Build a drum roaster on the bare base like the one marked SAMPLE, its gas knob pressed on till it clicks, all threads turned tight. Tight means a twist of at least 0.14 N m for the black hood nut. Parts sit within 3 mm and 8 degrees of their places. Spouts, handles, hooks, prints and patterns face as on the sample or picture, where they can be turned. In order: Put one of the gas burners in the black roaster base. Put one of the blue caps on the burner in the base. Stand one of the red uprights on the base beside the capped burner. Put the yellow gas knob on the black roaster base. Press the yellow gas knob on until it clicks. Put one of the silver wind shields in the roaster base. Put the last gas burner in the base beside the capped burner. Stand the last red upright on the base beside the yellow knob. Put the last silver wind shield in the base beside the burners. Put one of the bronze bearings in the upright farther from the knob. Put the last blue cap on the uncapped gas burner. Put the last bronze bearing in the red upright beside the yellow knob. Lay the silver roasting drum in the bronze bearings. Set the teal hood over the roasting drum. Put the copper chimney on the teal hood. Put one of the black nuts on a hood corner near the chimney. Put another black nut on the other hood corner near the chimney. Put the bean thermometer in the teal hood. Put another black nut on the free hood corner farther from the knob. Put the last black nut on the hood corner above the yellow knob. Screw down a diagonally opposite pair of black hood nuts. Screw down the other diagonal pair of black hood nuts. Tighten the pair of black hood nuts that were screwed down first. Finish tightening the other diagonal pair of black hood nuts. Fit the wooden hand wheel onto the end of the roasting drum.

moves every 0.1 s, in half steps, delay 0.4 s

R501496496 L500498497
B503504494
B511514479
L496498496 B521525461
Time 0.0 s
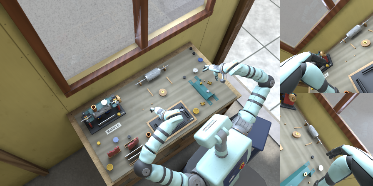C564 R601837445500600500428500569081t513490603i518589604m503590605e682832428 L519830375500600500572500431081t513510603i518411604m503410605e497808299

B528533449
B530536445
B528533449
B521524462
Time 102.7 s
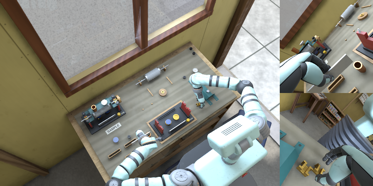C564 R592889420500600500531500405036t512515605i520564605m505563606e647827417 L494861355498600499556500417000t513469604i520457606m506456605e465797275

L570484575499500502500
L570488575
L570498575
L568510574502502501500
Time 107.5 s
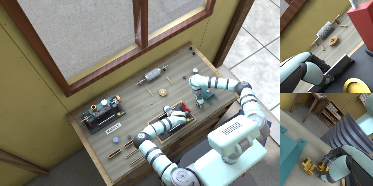C564 R591894420501600500530500405019t513524604i520555605m505556605e645830416 L536888402496600507559508420001t513470605i521456606m506456606e495824336

Rt501506498i500499499m500498499 Lt500513500i500486500m500486500
Rt501510497i499497499m500497498 Lt500517500i500482500m500482500
Rt501510497i499495499m499495498 Lt500518500i500481500m499482500
Rt501510497i499494499m500494498 Li500486499m499486499
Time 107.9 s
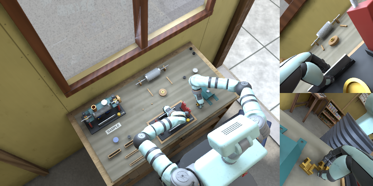C564 R591894420501600500530500405014t513526605i520553605m505553605e645830416 L536888402496600507559508420006t513472605i520453606m506453606e495824336

Lt500507499
hold
Lm500499500
hold
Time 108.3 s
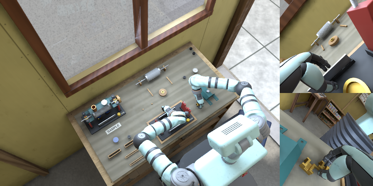C564 R591894420501600500530500405013t513527604i520553605m505553605e645830416 L536888402496600507559508420044t513490605i520433606m506433606e495824336

Rt500505499i500498499m499497499
R499492497 L501490498
R499478497 L501476498
R499458497502504501500t501507498i499497499 L499456497
R497438494502510501500 L498438496500502500500
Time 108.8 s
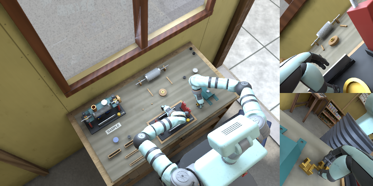C564 R591894420501600500530500405011t513528604i520552605m506552605e645830416 L536888402496600507559508420054t513494604i520428605m505427605e495824336

R492424491502518504500 L491420492498508499500
R486416487502526504500 L480406486497516501500e461436484
R476414481504532505500 L460410477497522501500e447434464
R464418474504536505500 L437426465497526501500e433444436
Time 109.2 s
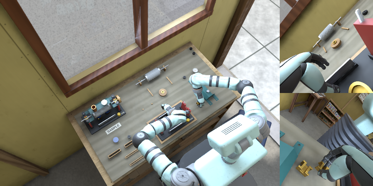C564 R591888420500600501528501404012t513527604i520552605m505552605e647827417 L536882402496600507559508420054t513494604i520428605m505428605e494822337

R453428466504536505500 L420448455497528501500
R441436459503536506500 L408468451497528501500
R436448456503536506500 L403486448496528500500
R430458453503536506500 L403496448496528500500
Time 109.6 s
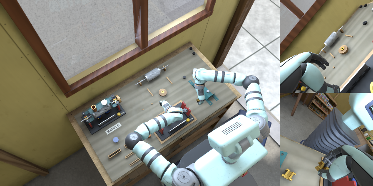C564 R587870417497600505507505400012t513528604i519552605m505552605e652818419 L529863399497600506548507412054t513494604i520428605m505428605e485809332

R429468452502536508500 L405504449497528501500
R427474451502536508500 L405510449497528501500
R425478450504534509500 L405512449497528498500
R424482449504534509500 L406516450497528498500
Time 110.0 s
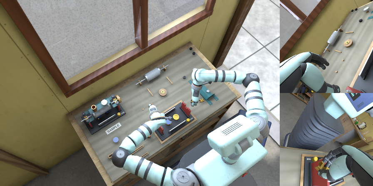C564 R574858408495599509479508403012t513528604i519552605m505552605e651813420 L509858388498600504527505404054t513494604i520428605m505428605e470802310

R425486447503536511500t500506498 L408522451497528501500
R424490449503536511500 L408526451497528501500
R424494449503536511500 L410530452497528501500
R424496449502536513500e433516489 L413536454497528501500
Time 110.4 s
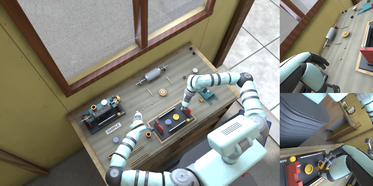C564 R557852398493599513453508412012t513528604i519552605m505552605e642813421 L488861377499600502506502400054t513494604i520428605m505428605e465798288

R424502449502534513500e427520483 L418546457497528501500
R424510449503532511500e425522477 L430558461500526500500
R434524455501524510500 L446566469500520500500
R451540465 L468568479
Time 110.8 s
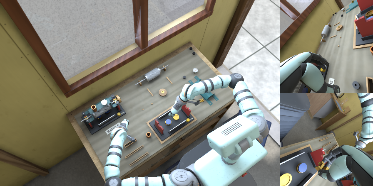C564 R540851387490598517431506428012t513528604i519552605m505552605e629813421 L467868367500600501486501401054t513494604i520428605m505428605e465797276

R473544479 L489556491
R491536492 L499538497
R499522497502500501500 L503520499
R503510499 L504508500
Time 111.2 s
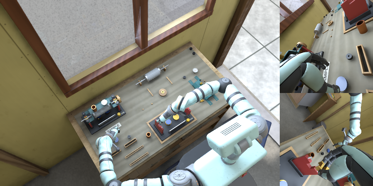C564 R524855376487597520417501444012t513528604i519552605m505552605e614818416 L452882359501600500470500405054t513494604i520428605m505428605e465807275

R503502499
R503500499 L503498499
hold
hold
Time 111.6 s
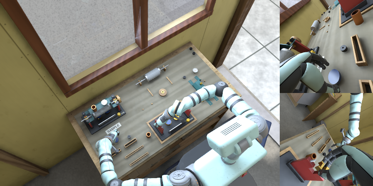C564 R521862375487597521417501444012t513528604i519552605m505552605e610823413 L451890358500600500470500405054t513494604i520428605m505428605e466813276

hold
Rt499506499m500496499
hold
R504496500 L504494500
R506496501 L506494501
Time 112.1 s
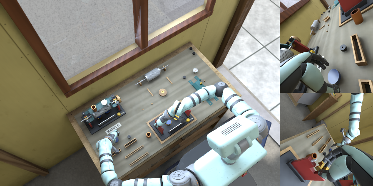C564 R521862375487597521417501444012t513528604i519552605m505552605e610824413 L451890359500600500470500405054t513494604i520428605m505428605e466814276

hold
hold
hold
R499498495508504491500
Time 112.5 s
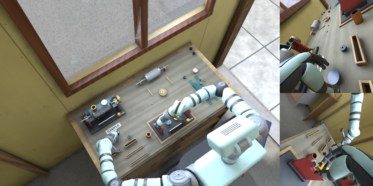C564 R521862375487597521417501444012t512527605i519552605m505552605e610824413 L451890359500600500470500405054t513494604i520428605m505428605e466814276

R498500492515506483500
R500498493512502488500
hold
hold
R504498500
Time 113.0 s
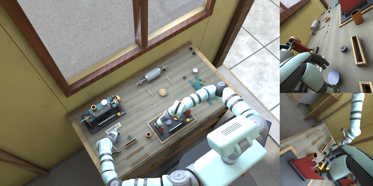C564 R521862375490597523417504445012t512527605i519552605m505552605e609822413 L452890359500600500470500405054t513494604i520428605m505428605e466814276

hold
hold
L501498498t500495500i500505500m500505500
R503500499503502499500 L501500498t500494500i499503500m500502500
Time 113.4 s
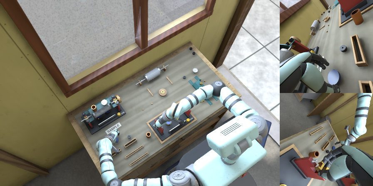C564 R521863374495596528417512446012t512527605i519552605m505552605e605820412 L451890359500600500470500405054t513494604i520428605m505428605e466814276

R503502499 L503500499t500497500
R504504498 L504500500t500498500i500501500m500501500
R504504498498500499500 L503502499t500494500i500504500m500503500
R504502498497500498500 L503502499t500499500i500501500m500501500
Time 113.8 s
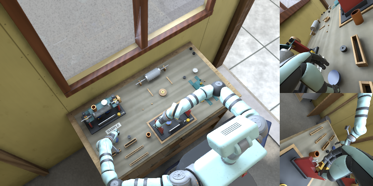C564 R521863374495596528417512446012t512527605i519552605m505552605e605820412 L451890359500600500470500405053t513493604i520428605m505428605e466814276

R503500499491500495500 L503502499t500495500i500503500m500503500
R502498501484500488500 Lt500502500i500499500m500501500
R500498504477500484500 L503500499
R499502506475500483500 L503502499
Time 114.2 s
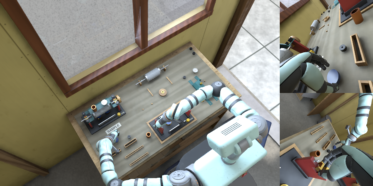C564 R521864374496596529416513447012t512527605i519552605m505552605e605820411 L451891359500600500470500405045t513489604i520432605m505431605e466814277

R499504506479500488500t501507498i501498500m500496498 L503502499
R501504503 L501500498
R503508499 L501500498
R504508498 L503502499
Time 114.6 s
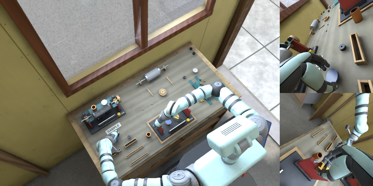C564 R521865374504598517417513445012t512527605i519552605m505552605e604820411 L451892359500600500470500405042t513487604i520433605m505433605e466815277

R503508499t501508498i499497499 L503502499
R503508499t501510497i499495499m500495498 L503502499
R503504499
Rt501511496
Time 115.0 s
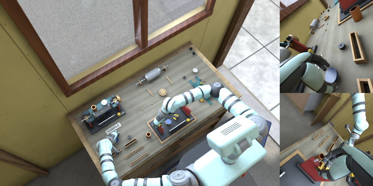C564 R521867375510599508418513444012t512528605i521552605m505552605e603821410 L451893359500600500470500405043t513488604i520432605m505433605e466816277

hold
hold
Rt501508498 Lt500496500i500504500m500504500
Rt501501499i499501499m500501499 Lt500495500i500505500m500505500
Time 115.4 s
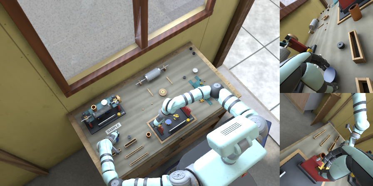C564 R521869375510599508418513444011t512528604i520551605m505551605e603822410 L451894359500600500470500405043t513488604i520432605m505433605e466817277

Rt500491501i500508500m500508500 Lm500505500
Rt500485501i500512500m500512500 Lt500496500i500504500m500505500
Rt500484501i500512501m500511501 Lt500496500i500504500m500505500
Rt500486500i500507500 Li500504500m500505500
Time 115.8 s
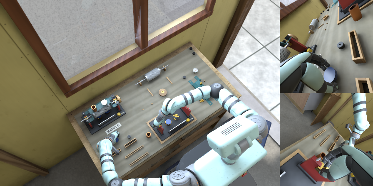C564 R521869375510599508418513444008t512530604i520551605m505551605e603822410 L451894359500600500470500405042t513488604i520433605m505433605e466817277

Rt500489500 Lt500501500i500499500m500501500
Rt500497500 Lt500495499i500501500m500502499
Rt500502500 Lt501489498i499503499m500504498
Lt501485497i499506499m500506498
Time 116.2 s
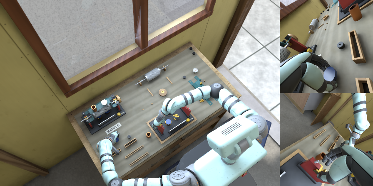C564 R521869375510599508418513444028t512520604i520561605m505561605e603823410 L451894359500600500470500405032t513484604i520438605m505439605e466817277

Lt501487498
Lt501487498i500507499m500507498
hold
hold
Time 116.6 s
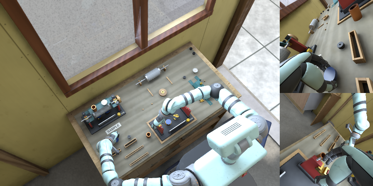C564 R521869375510599508418513444039t512512604i520564605m505563605e603823410 L451894359500600500470500405031t513483604i520439605m505440605e466817277

Lt500487497
R503494499 L503492499
R503484499 L503480499
R504468500 L504462500e496474500
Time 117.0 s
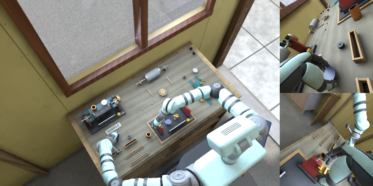C564 R521869375510599508418513444036t513515604i520564605m505563605e603823410 L451894359500600500470500405030t513482604i520439605m505440605e466817277

R508450502 L509444501500502500500
R519442511500496500500 L520428505
R540446526498484499500 L537418512500504500500
R563456539496474500500 L555414521500508500500
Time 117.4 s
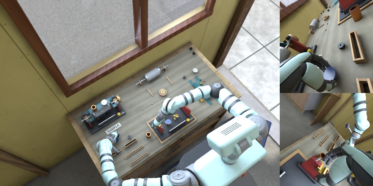C564 R521868375510599508418513444036t513515604i520564605m505563605e603822410 L451893359500600500470500405029t513482604i521439605m505440605e466816277

R574472548494468499500 L574424527500508500500
R580484553494466499500 L587436530500508500500
R580490554494466499500 L593448531498508499500e498472527
R581496552496464500500 L596456533498508499500e499476534
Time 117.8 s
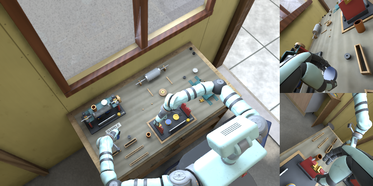C564 R525857377509599509421513440036t513515604i520564605m505564605e607815414 L455879360500600500468500405029t512482604i521439605m505440605e465806275

R581500552496464500500 L600462535501508498500e499486541
R580502554496466500500 L602468536501510498500e500492544
R580506554496466500500 L603472534501508498500e503494555
R582508555496464500500 L603474534500508500500t502487497i498506499
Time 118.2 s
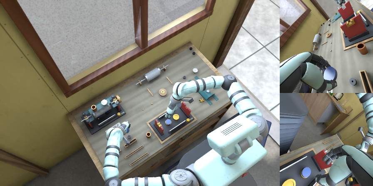C564 R541853389507600506438510422036t513515604i520564605m505564605e621814419 L473865367499600500462499407029t512482604i521439605m505440605e465798277

R583512553496464500500 L603480534500508500500
R581514552496466500500 L603482537501508498500
R578518553497466501500 L604486535501508498500
R577524550497464501500 L603492534501508498500
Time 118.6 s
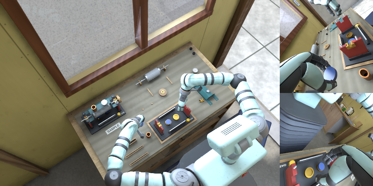C564 R558853400505600505461506408036t513515604i520564605m505564605e635815421 L494858375500600500457500410029t512482604i521439605m505440605e465794286

R576530549497464501500 L601500533500508500500
R572538547497466501500 L601510533500508500500
R566550541498466499500 L596526533501508498500
R558560536500466500500 L587544530501508498500
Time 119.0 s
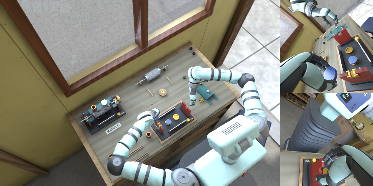C564 R575857412502600503486503401036t513515604i520564605m505564605e646814421 L517855383500600500451500413030t514482604i520439605m505440605e467795302

R542572527499470502500 L569566521501506498500
R529578517500476500500 L548580514501504498500
R517572507 L525578505
R506558501 L509568501502502501500
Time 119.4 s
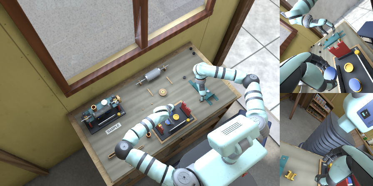C564 R591866422501600501512500401036t513515604i520564605m505564605e652816420 L539858391500600499446499416030t514482604i520439605m505440605e475799321

R502540497e489538487 L501550498
R502526497e492528491 L499530497t499487497i500507499
R501512498 L499514497
R499502497
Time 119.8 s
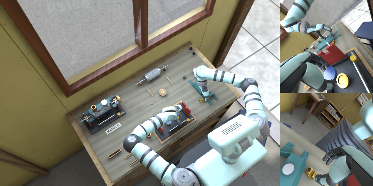C564 R598882427500600499529500404036t513515604i520564605m505564605e651825417 L551874395501600499443500418030t514482604i520439605m505440605e483812329

R499498497 L499498497
hold
hold
hold
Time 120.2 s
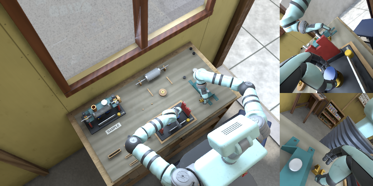C564 R598889427500600500529500404036t513515604i520564605m505564605e650830415 L551882395500600499442500418029t513482604i520439605m505440605e485818329

hold
hold
R498496496 L498498496
L496498495
Lt502487497
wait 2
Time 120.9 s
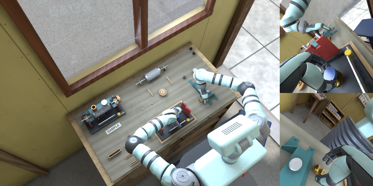C564 R598889427500600500529500404036t513515604i520564605m505564605e650830415 L551882395500600500443500418029t512482604i521439605m505440605e485818329

R499498497t500504500i500496500m500496500 L502498497
R499502497t500505500i500495500m500495500 L499500497499500497500
R499506497 L498504499
R499508497499498502500t500501500i500499500m500499500 L497504498499500495500
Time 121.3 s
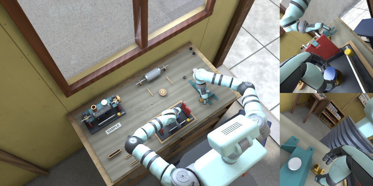C564 R598889427500600500529500404036t513515604i520564605m505564605e650830415 L550883395500600500443500418029t513482604i521439605m505440605e484818329

R499508497t500506499i500498500m500497499 L498504496
R499508497500500500500t500499500i500501500m500499500 L499504497
R499508497t500504499i500498499m500497499 L501504498
R499508497t500499500i500499500m500501500 L501504498
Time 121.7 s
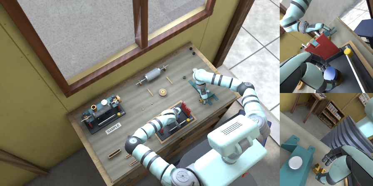C564 R598891427500600500529500404028t513519604i520559605m505559605e650831415 L550884395502600499442500418029t513482604i521439605m505440605e484818329

R499506497i500499500 L500504496
Rt500499501 L500500496
hold
hold
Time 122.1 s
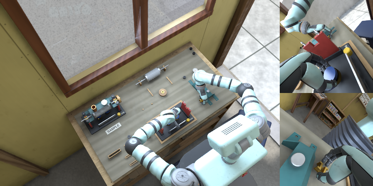C564 R597893427500600500529500404024t513521604i520558605m505557605e649833414 L550885395503600498442501418029t513482604i521439605m505440605e484819328

Rt500504500i500496500m500496500 Lt501493498i499504499m500503499
Rt500506500 Lt500499500i500501500m500501500
Rm500496500 Lt500501500i500499500m500499500
Rt500505500i500496500m500496500 Lt500501500i500498500m500498500
Rt500505500i500496500m500496500 Lt500501500i500497500m500497500
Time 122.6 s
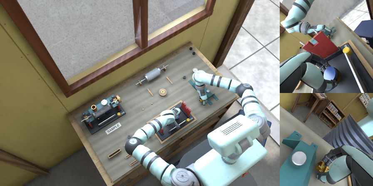C564 R597894427500600500529500404025t513520605i520558605m505559605e648833414 L550886395503600499442501418029t513482604i520439605m505440605e484820328

Rt500500499i500496500m500496500 Lt500502500i500497500m500497500
Rt500504499i499500500m500499500 Lt500505500i500496500m500495500
R501498498t501508497i499499499m500498498
Rt501513496i499497498m500497498 Lt500503500
